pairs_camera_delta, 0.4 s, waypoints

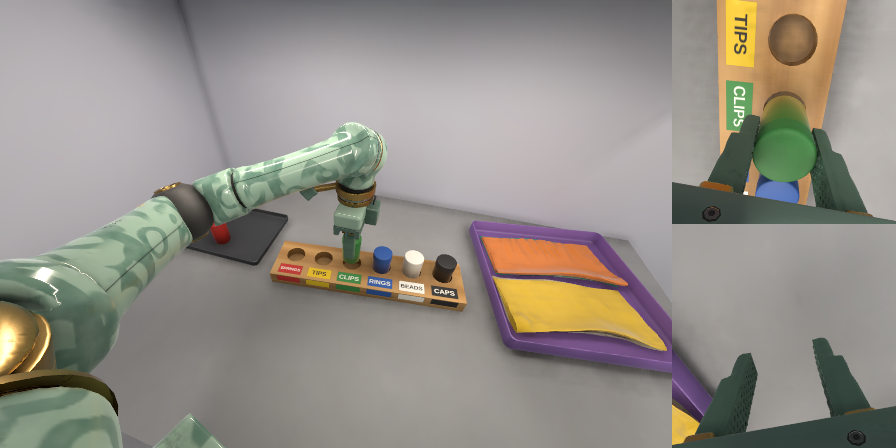R 402 249 291, 1 75 66, -39 61 -69, 45. L 34 43 559, 0 75 66, 30 -63 71, 38. Base. Head 32 41. Camera 1288, 0 -75 -66

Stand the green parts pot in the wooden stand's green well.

R: position x=+0 y=+0 z=+0 | L: position x=+2 y=+0 z=+0 rotation rx=+0.1 ry=+0.1 rz=-0.1 grip=-3 | base forward=+0 left=+0 turn_left=+0.0 | head pan=-0.1 tilt=+0.0
